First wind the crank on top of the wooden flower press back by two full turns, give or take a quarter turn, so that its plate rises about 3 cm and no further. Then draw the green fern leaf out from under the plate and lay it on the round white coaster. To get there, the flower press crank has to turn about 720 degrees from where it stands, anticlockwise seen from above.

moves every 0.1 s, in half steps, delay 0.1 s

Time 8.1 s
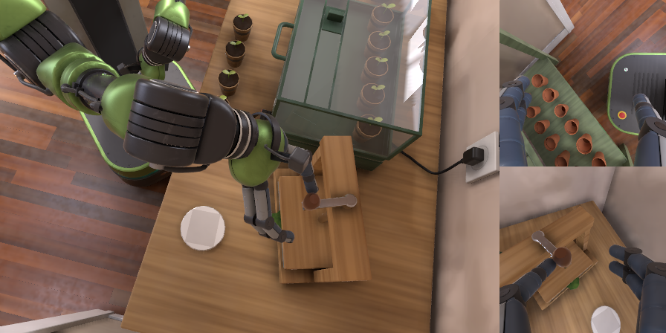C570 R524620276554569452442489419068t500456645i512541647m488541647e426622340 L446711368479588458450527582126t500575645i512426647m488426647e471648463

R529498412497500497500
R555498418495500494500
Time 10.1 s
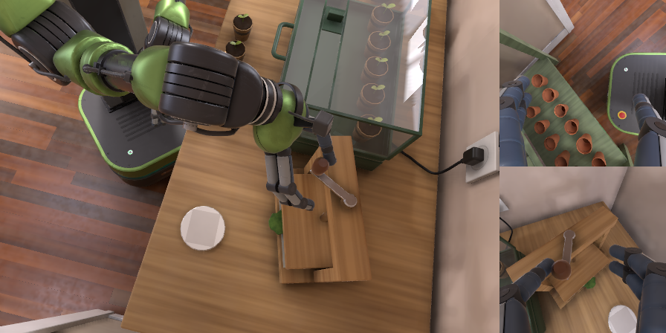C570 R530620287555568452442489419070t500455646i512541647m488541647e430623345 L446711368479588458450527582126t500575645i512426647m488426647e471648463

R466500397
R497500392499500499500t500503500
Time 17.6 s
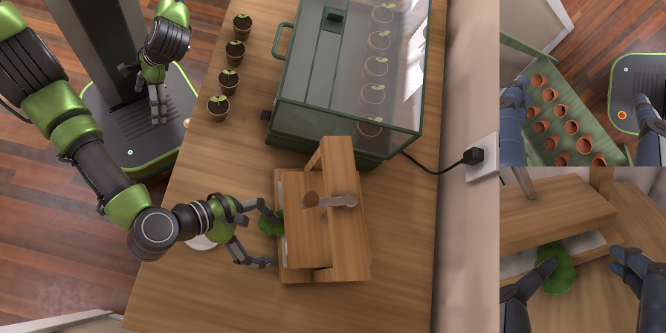C570 R521673273582550474472496404068t500457646i512541647m488541647e415627336 L446711368479588458450527582126t500575645i512426647m488426647e471648463

R495488521494478511500
R498492527492470515500
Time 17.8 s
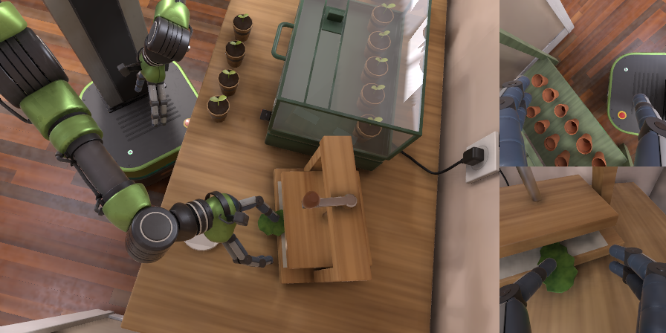C570 R520671274582552476475495403068t500457646i512541647m488541647e415627336 L446711368479588458450527582126t500575645i512426647m488426647e471648463

R501494530491468517500
R501494530492468518500
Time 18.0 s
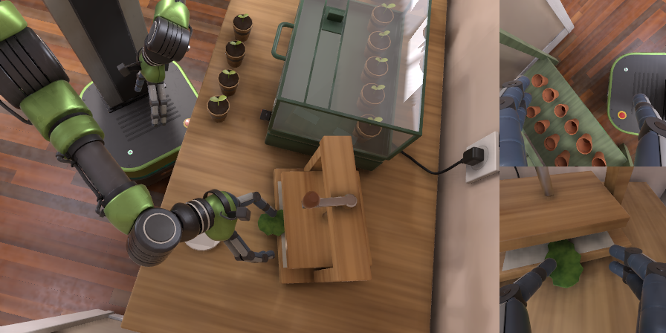C570 R520670276582555483485491401068t500457646i512541647m488541647e417625335 L446711368479588458450527582126t500575645i512426647m488426647e471648463

R502496528492470518500
R504502524494474514500
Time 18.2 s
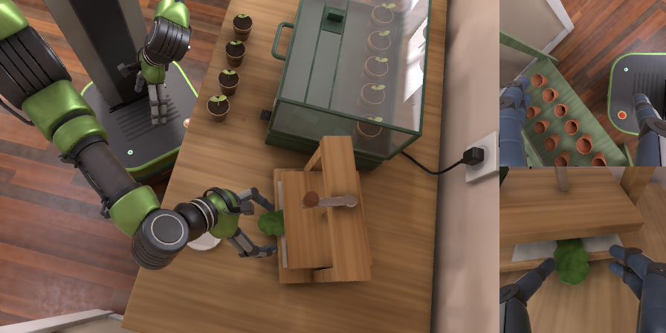C570 R520670279580559489495489401068t500457646i512541647m488541647e419622333 L446711368479588458450527582126t500575645i512426647m488426647e471648463

R508510517494480511500
R508516512
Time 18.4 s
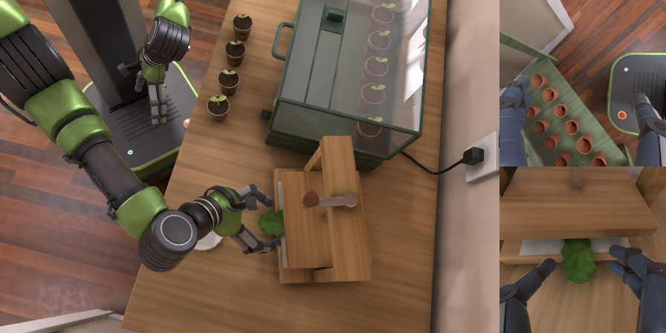C570 R521671281578562493502487401068t500457646i512541647m488541647e421619331 L446711368479588458450527582126t500575645i512426647m488426647e471648463

R510518507
R507512504
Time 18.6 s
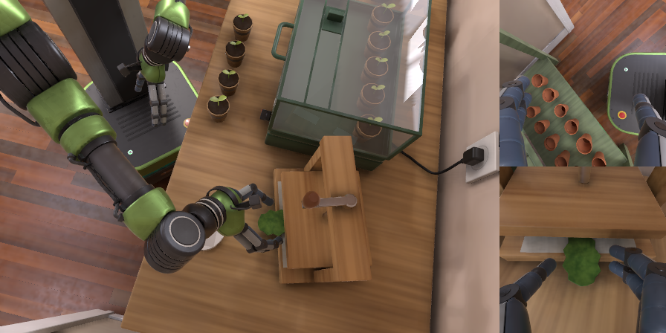C570 R522672282577564496507486401068t500457646i512541647m488541647e424616330 L446711368479588458450527582126t500575645i512426647m488426647e471648463

hold
hold
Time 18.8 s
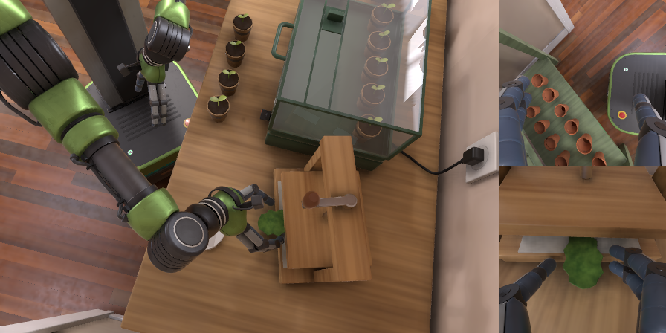C570 R523674282577564496507486401068t500457646i512541647m488541647e425615329 L446711368479588458450527582126t500575645i512426647m488426647e471648463

hold
R499498499t500504500i500496500m500496500
Rt500512500i500488500m500488500
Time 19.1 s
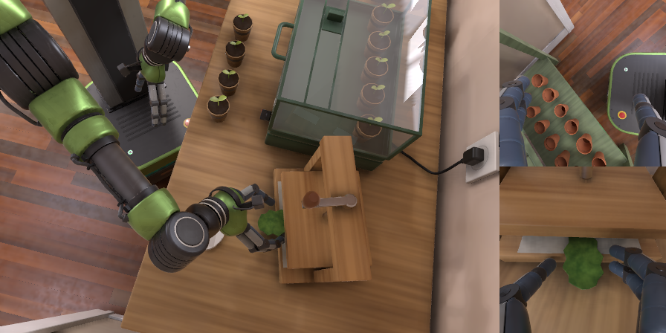C570 R523674282577564496507486401068t500457646i512541647m488541647e425615329 L446711368479588458450527582126t500575645i512426647m488426647e471648463

Rt500512500
Rt500512500i500488500m500488500
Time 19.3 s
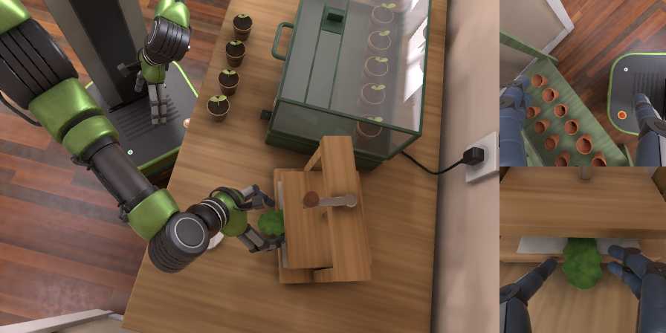C570 R523674282577564496507486401061t500461646i512538647m488538647e425614329 L446711368479588458450527582126t500575645i512426647m488426647e471648463

R499498501t500501499i500499499m500499499
Rt500503499i500499499m500496499
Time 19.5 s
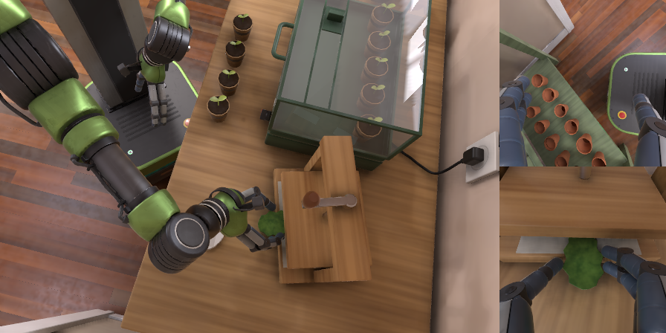C570 R523674282577564496507486401050t500466646i512532647m488534647e425614329 L446711368479588458450527582126t500575645i512426647m488426647e471648463

Rt500505498i500500499m500494498
hold
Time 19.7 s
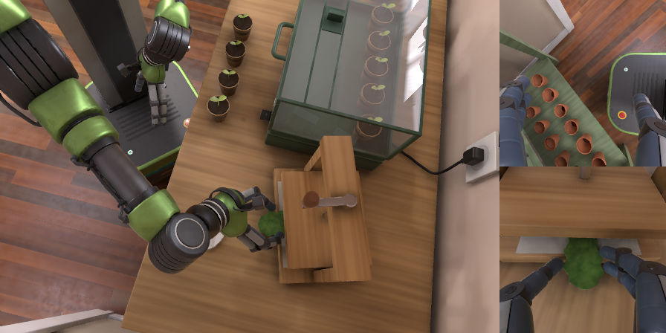C570 R523674282577564496507486401049t500466646i512529646m488534647e425614329 L446711368479588458450527582126t500575645i512426647m488426647e471648463

Rt500507499i500497500m500492499
Rt500506499
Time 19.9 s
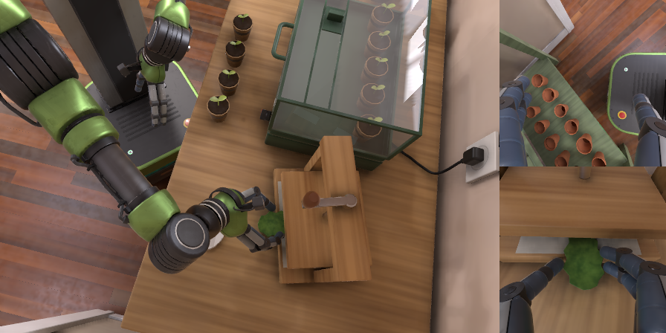C570 R523674282577564496507486401048t500467645i512530646m488534647e425614329 L446711368479588458450527582126t500575645i512426647m488426647e471648463

hold
Rm500491499
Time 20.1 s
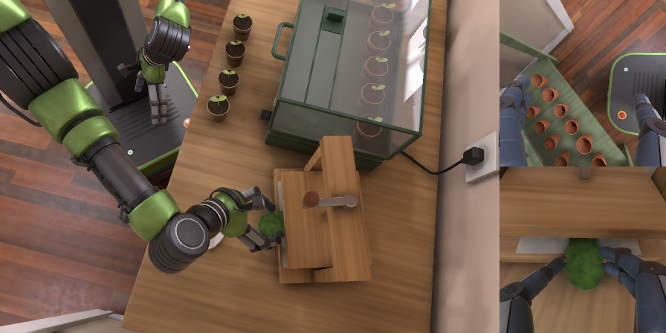C570 R523674282577564496507486401046t500468645i512527646m488535647e425614329 L446711368479588458450527582126t500575645i512426647m488426647e471648463

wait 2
R482496501
R465492500
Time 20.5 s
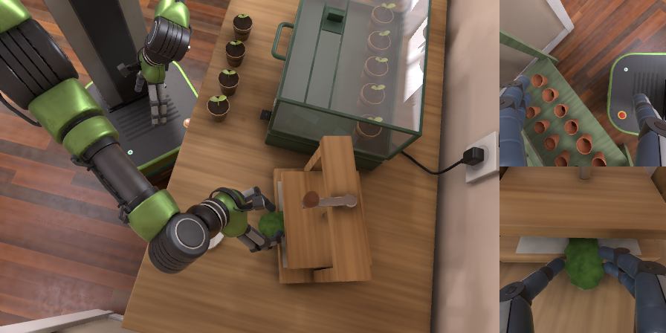C570 R523674282577564496507486401046t500468645i512527646m488535647e425614329 L446711368479588458450527582126t500575645i512426647m488426647e471648463

R443490498
R429486498
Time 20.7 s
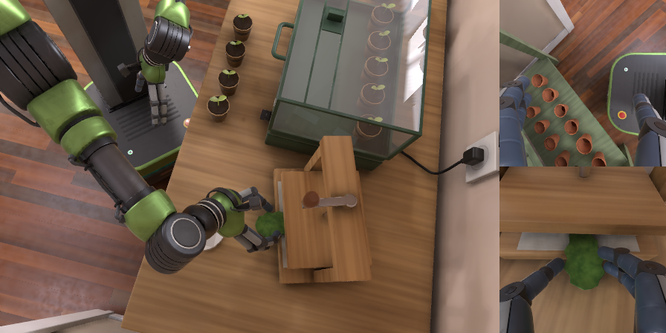C570 R521674282576564496507486401046t500468645i512527646m488535647e423617330 L446711368479588458450527582126t500575645i512426647m488426647e471648463

R415484498501508501500
R405484499503516506500
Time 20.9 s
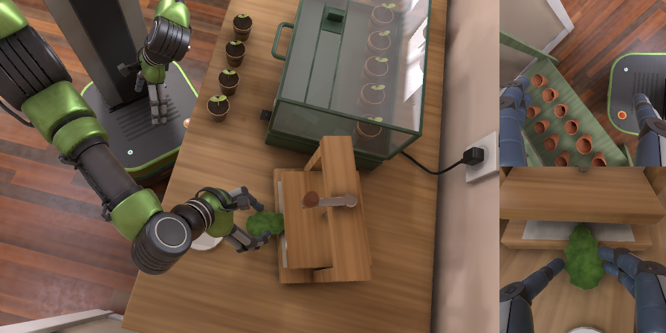C570 R515673281576564496507485401046t500468645i512527646m488535647e418622332 L446711368479588458450527582126t500575645i512426647m488426647e471648463

R405486501501526510500
R412488506501532513500
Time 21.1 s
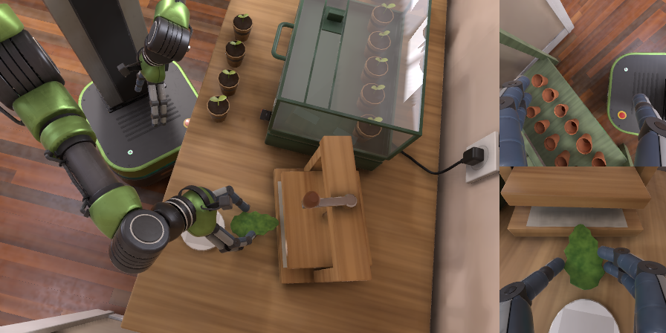C570 R507671281575565493503486401046t500468645i512527646m488534647e412628336 L446711368479588458450527582126t500575645i512426647m488426647e471648463

R422490508502536514500
R431494505504534513500
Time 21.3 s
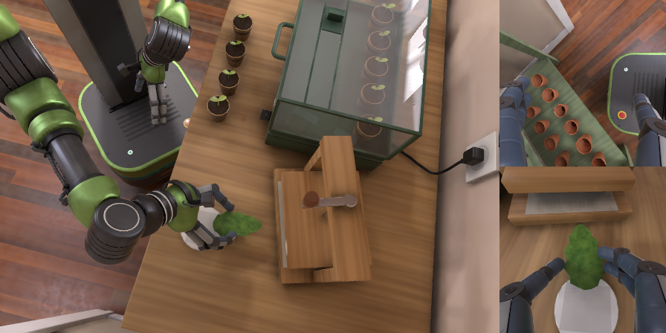C570 R498670281572568486494487401046t500468645i512527646m488534647e406634341 L446711368479588458450527582126t500575645i512426647m488426647e471648463

R440504504503528509500
R450516503501520507500
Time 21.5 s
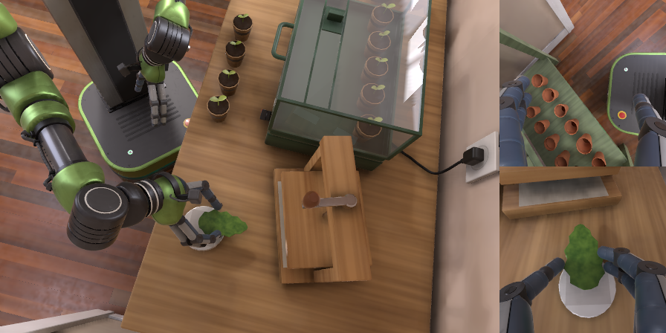C570 R493670282568571481486487402046t500468645i512527646m488534647e402638346 L446711368479588458450527582126t500575645i512426647m488426647e471648463

R463526502501512504500
R474528502
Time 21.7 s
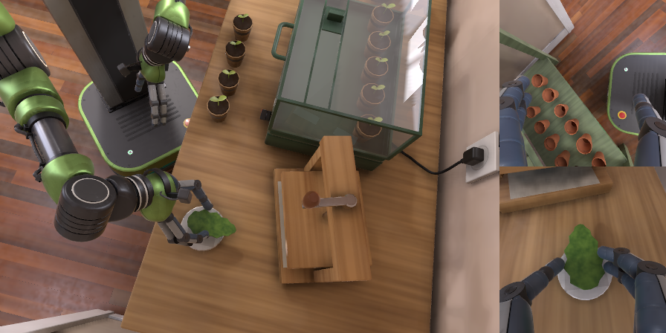C570 R488671282564573476478488403046t500468645i512527646m488534647e399641349 L446711368479588458450527582126t500575645i512426647m488426647e471648463

R484526501
R489522502
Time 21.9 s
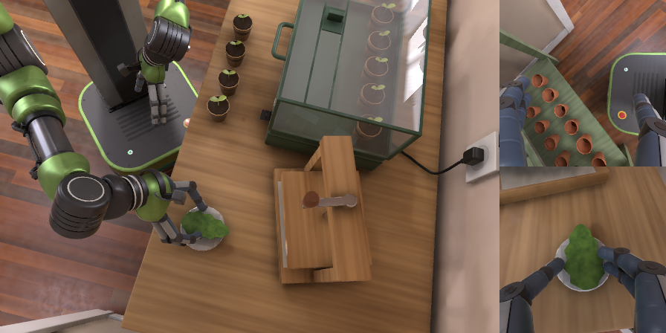C570 R484674282562574474475488404046t500468645i512527646m488534647e397642351 L446711368479588458450527582126t500575645i512426647m488426647e471648463

hold
R497504503
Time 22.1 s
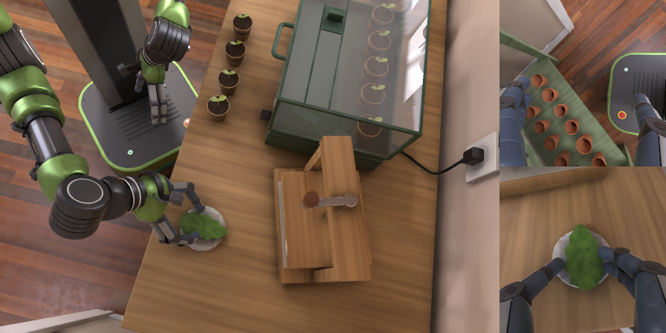C570 R483676282562574474475488404046t500468645i512527646m488534647e397642351 L446711368479588458450527582126t500575645i512426647m488426647e471648463

R499500501
hold
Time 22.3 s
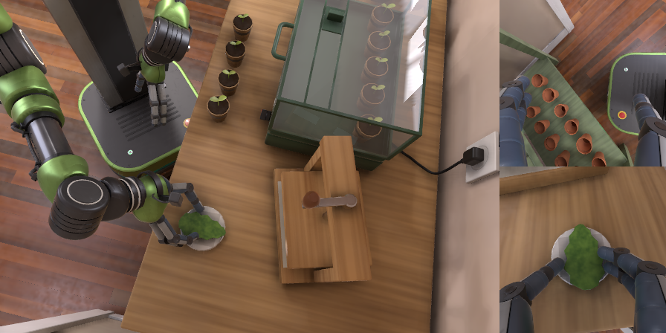C570 R483677282562574474475488404046t500468645i512527646m488534647e397642351 L446711368479588458450527582126t500575645i512426647m488426647e471648463

hold
Rt500504500m500493499
Rt500501500m500498500
Rt500499500i500501500m500501500
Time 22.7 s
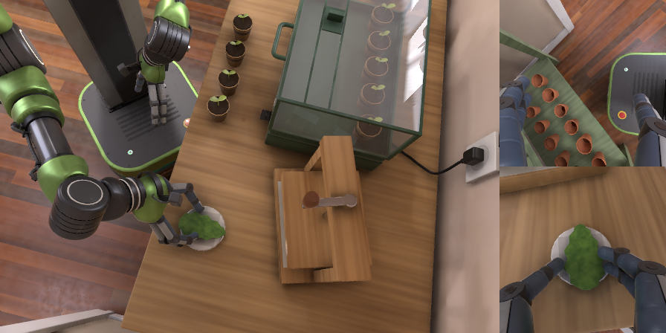C570 R483677282562574474475488404046t500468645i512527646m488535647e397642351 L446711368479588458450527582126t500575645i512426647m488426647e471648463

Rt500498500i500503500m500502500
Rt500497500i500504500m500503500
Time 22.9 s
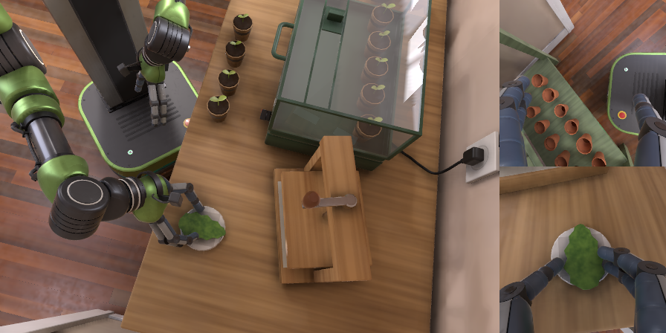C570 R483677282562574474475488404048t500467645i512527646m488536647e397642351 L446711368479588458450527582126t500575645i512426647m488426647e471648463

Rt500496500i500505500m500504500
Rt500495500i500509500m500505500
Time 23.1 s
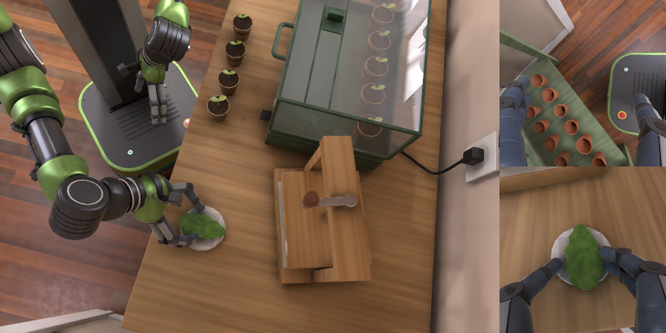C570 R483677282562574474475488404051t500465645i512530646m488537647e397642351 L446711368479588458450527582126t500575645i512426647m488426647e471648463

Ri500508500m500502499
Rt500497500
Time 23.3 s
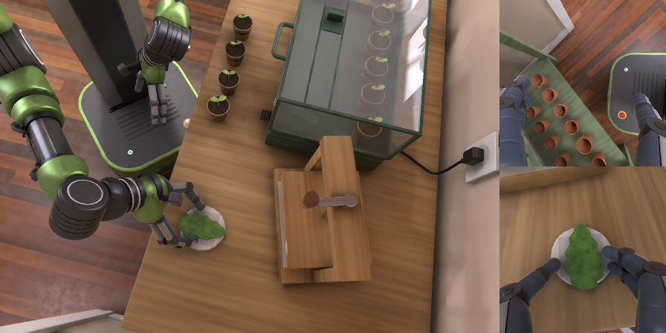C570 R483677282562574474475488404058t500462645i512534646m488540647e397642351 L446711368479588458450527582126t500575645i512426647m488426647e471648463

Ri500504501m500499500
R499496501
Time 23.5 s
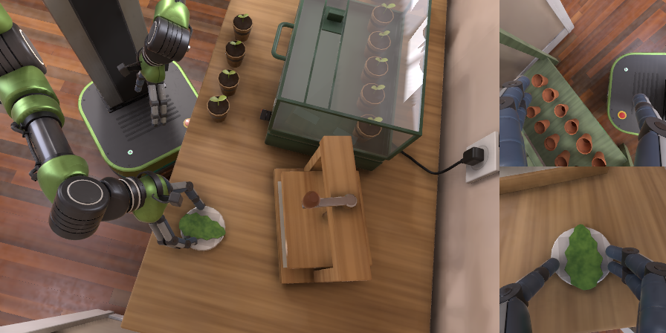C570 R483677282562574474475488404061t500461645i512537646m488540646e397642351 L446711368479588458450527582126t500575645i512426647m488426647e471648463

R499484501
R497466503
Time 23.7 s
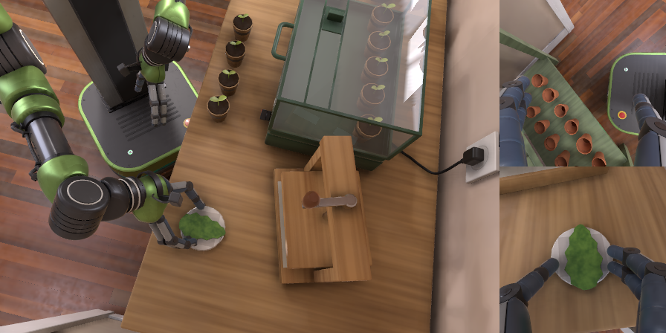C570 R483677282562574474475488404062t500460645i512539647m488539647e397642351 L446711368479588458450527582126t500575645i512426647m488426647e471648463

R494444505
R490424510
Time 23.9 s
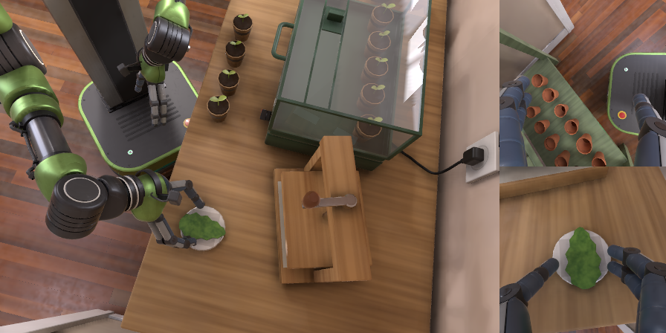C570 R483675282562574474475488404062t500460645i512539647m488539647e397642351 L446711368479588458450527582126t500575645i512426647m488426647e471648463

R486406511
R484394512
